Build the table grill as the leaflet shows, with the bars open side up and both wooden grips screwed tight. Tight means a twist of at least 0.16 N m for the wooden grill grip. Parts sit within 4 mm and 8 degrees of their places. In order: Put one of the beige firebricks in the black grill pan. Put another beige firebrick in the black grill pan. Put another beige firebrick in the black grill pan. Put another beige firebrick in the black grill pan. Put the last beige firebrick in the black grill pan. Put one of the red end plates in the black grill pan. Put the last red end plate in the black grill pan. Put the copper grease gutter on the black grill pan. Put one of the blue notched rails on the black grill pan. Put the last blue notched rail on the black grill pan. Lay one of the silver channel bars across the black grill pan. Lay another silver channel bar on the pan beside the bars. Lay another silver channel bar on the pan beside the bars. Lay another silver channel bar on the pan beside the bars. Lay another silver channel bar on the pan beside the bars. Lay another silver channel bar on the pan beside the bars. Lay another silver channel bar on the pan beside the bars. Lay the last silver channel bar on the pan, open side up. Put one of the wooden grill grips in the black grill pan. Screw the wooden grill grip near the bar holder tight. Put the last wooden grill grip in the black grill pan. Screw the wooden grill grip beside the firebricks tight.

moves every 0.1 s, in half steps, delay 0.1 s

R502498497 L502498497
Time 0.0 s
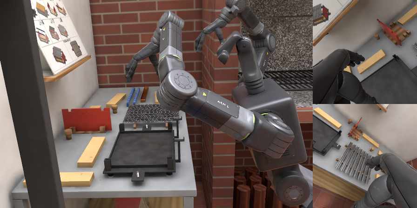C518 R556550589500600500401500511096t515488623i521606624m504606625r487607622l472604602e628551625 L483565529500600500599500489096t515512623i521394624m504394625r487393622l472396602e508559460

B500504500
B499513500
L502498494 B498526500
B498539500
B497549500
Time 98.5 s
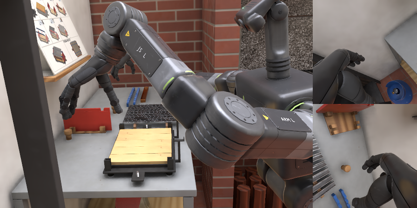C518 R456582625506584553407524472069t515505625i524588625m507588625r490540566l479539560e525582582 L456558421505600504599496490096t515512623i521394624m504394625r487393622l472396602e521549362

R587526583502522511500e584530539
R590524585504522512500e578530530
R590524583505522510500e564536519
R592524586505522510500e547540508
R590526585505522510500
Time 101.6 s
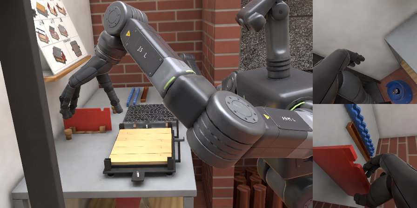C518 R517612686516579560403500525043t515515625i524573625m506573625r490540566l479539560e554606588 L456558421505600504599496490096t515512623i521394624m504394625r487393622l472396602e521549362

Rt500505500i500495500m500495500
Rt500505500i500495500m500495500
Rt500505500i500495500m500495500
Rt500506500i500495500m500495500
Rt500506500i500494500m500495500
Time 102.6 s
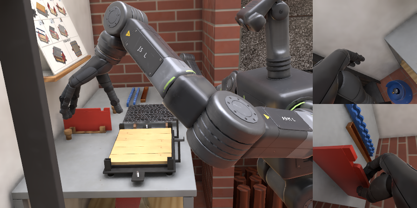C518 R517612686516579560403500525009t515532625i524556626m506557625r490540566l479539560e554606588 L456558421505600504599496490096t515512623i521394624m504394625r487393622l472396602e521549362

Rt500506500i499495500m500495500
Rt500504498i499497498m500499499
R502494497t501511496i498494497m499496497r500500498l500500498
R502486497t501518493i498491496m499494496r500500497
R500470486500496500500t502519493i497490496m499493496l501500497
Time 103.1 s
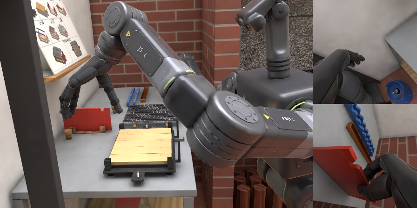C518 R517612686516579559403500525004t516535624i524554626m506554625r490540564l479539558e554606588 L456558421505600504599496490096t515512623i521394624m504394625r487393622l472396602e521549362

R495448471502490501500i497489495m500492496r500500497
R490428449502482501500r500500497l501501497
R486416425500474500500t501518494r500500497
R480418407500466500500r500500497l500500498
R477428393499458502500r500501497l500500498
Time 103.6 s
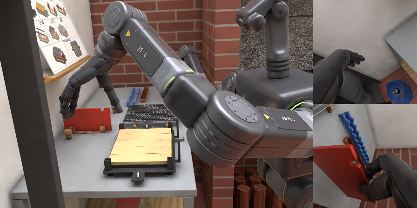C518 R513597672505578562400500508003t516536624i524554625m507554625r491540560l479540554e554606588 L456558421505600504599496490096t515512623i521394624m504394625r487393622l472396602e521549362

R475448385499450502500
R475468378500446500500
R473484374498444499500i497489496r499501499l500501499
R472490371497440501500e515524491
R472494371497440501500e545520500
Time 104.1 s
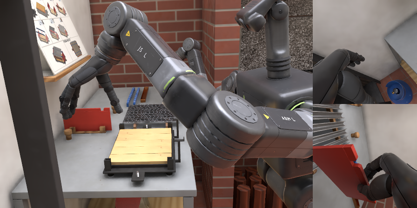C518 R505590642477578558407500464003t516536624i523554626m507554625r490541557l479541552e553612585 L456558421505600504599496490096t515512623i521394624m504394625r487393622l472396602e521549362

R472496371498440499500r500501499l500501499e562514506
R472496371497442501500e566504508
R471494373497446501500e566494511
R471494373497448501500e565484513
R470496372497450501500e543484511
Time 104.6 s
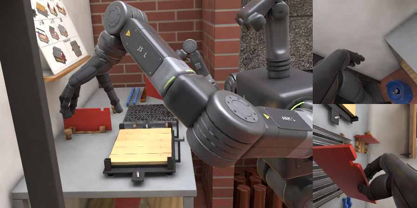C518 R497590614456578544431501428003t516536624i523554626m507554625r490542556l478542551e566613587 L456558421505600504599496490096t515512623i521394624m504394625r487393622l472396602e521549362

R468496371497452501500e513490506
R468494371497452501500e492494505
R468492371496452502500e484490507
R466492370498452503500
R467494375499456502500t500518493r500501499
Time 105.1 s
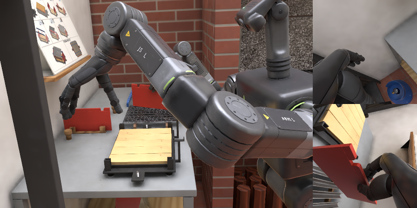C518 R489590581442579522465501406003t516536624i523554626m507554625r490542556l478542551e569610589 L456558421505600504599496490096t515512623i521394624m504394625r487393622l472396602e521549362

R470496379499458502500
R473502393497466501500
R478508415497474501500e479488503
R487510442497484501500
R493510470
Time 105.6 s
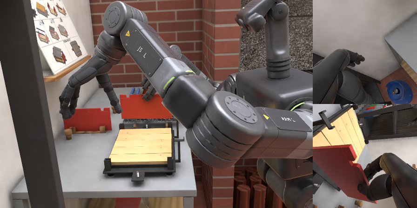C518 R481593554439579504495501400003t516536624i523554626m507554625r490543556l478542551e563604591 L456558421505600504599496490096t515512623i521394624m504394625r487393622l472396602e521549362

R499506487
hold
hold
hold
R504494498500498504500
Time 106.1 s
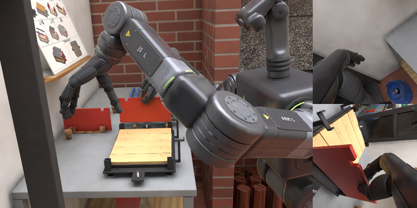C518 R481594553439579503495500400003t516536624i523554626m507554625r490543556l478542551e563605590 L456558421505600504599496490096t515512623i521394624m504394625r487393622l472396602e521549362

R505496496498498506500
R505498496497496505500
R507500497497496505500
R507502497
R508504498501498503500t499517494i498489496
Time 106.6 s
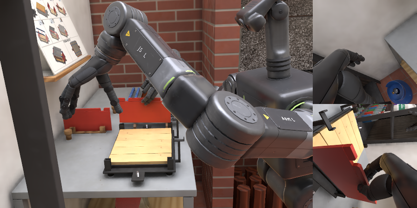C518 R481595552436576499498498400003t516536624i523554626m507554625r490543556l478542551e564609589 L456558421505600504599496490096t515512623i521394624m504394625r487393622l472396602e521549362

R508502498
R507502497
R502502497499500497500
R498502499499500494500
R498500499499500494500
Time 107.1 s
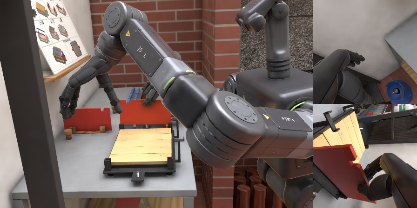C518 R481597552437577499499497400003t515536624i524553626m507554625r490543556l478542551e564609588 L456558421505600504599496490096t515512623i521394624m504394625r487393622l472396602e521549362

R498498499500500496500
hold
R501496498
hold
hold
R504494498
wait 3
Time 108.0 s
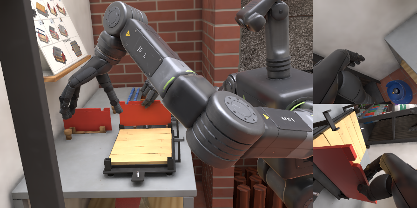C518 R481598552438579499499498400003t515536624i524553626m507554625r490543556l478542551e564608589 L456558421505600504599496490096t515512623i521394624m504394625r487393622l472396602e521549362

R506494499
hold
R504494498
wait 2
R504504498
R504516498
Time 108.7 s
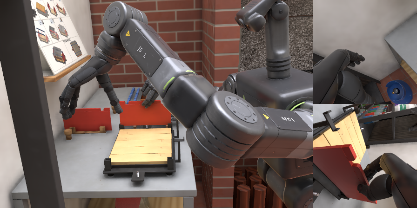C518 R481598552438579499499498400003t515536624i524553626m507554625r490543556l478542551e564608589 L456558421505600504599496490096t515512623i521394624m504394625r487393622l472396602e521549362

R504530498
R503532499
R503526499
R504516498
hold
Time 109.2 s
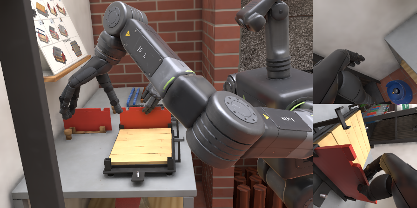C518 R481605552438579499498497400003t515536624i524553626m507554625r490543556l478542551e567613587 L456558421505600504599496490096t515512623i521394624m504394625r487393622l472396602e521549362

R504498498
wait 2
R503498499t500509497i499495498m499496498
Rt501500500i500499500m500499500
Rt500499500i500501500m500501500
Rt500499500i500502500m500502500
Rt500499500i500502500m500502500
Rt500498500i500503500m500503500
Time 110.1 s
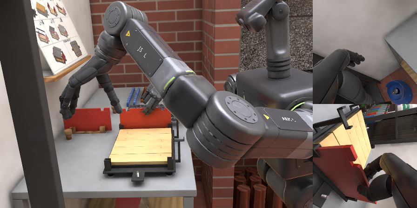C518 R481606552438579499499498400007t515533625i524555626m507556625r490543556l478542551e567614586 L456558421505600504599496490096t515512623i521394624m504394625r487393622l472396602e520549362

Rt500493500i499511500m500509500r500499504l500499501
Ri500511500m500510500r500499503l501498505
Rt500496500i500507499r500498507l500499504
Rr500499504l500499503
Rl500500502
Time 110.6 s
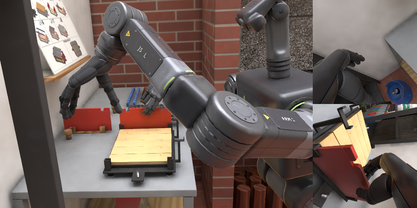C518 R481606552438579499499498400024t515527625i524566626m507566625r490541561l478540555e567614586 L456558421505600504599496490096t515512623i521394624m504394625r487393622l472396602e520549362

Rr500500502
Rl500500502
Rr500500502
R502494497r500500502l500500502
R502490497
R501480498l501500501
R503468499l501499501
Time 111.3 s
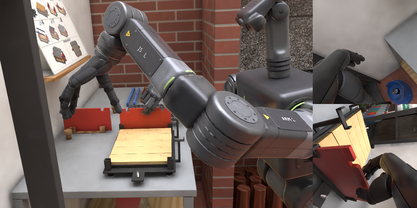C518 R481605552438579499499498400024t515527625i524566625m507567625r490541565l478540559e566613587 L456558421505600504599496490096t515512623i521394624m504394625r487393622l472396602e520549362

R503458499
R502452497
R501454498
R501462498
R503476499
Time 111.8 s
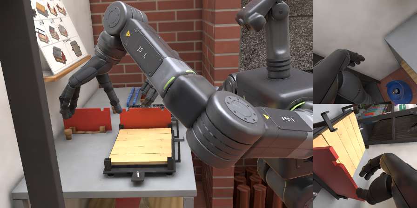C518 R481595552438579499499498400024t515527625i524566625m507567625r490541566l479539560e563606590 L456558421505600504599496490096t515512623i521394624m504394625r487393622l472396602e520549362

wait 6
R501498498
hold
hold
hold
R495496504493500496500
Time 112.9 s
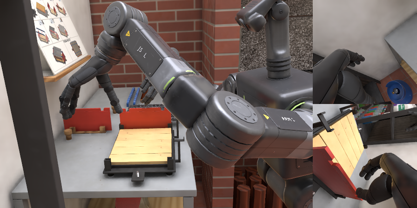C518 R481594552438579499499498400024t515527625i524566625m507567625r490541566l479539560e562606590 L456558421505600504599496490096t515512623i521394624m504394625r487393622l472396602e520549362

R485496512484498492500
R473496523472496485500
R462498530461494480500e482466510
R452498538451494476500
R447498542445494475500
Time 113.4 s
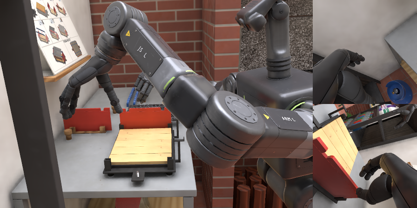C518 R475594556449583479500476403024t515527625i524566625m507567625r490541566l479539560e560602591 L456558421505600504599496490096t515512623i521394624m504394625r487393622l472396602e521549362

R446498544444494476500
R449498543447496479500
R453500541450496482500
R455502538451496483500
R464502527458496488500
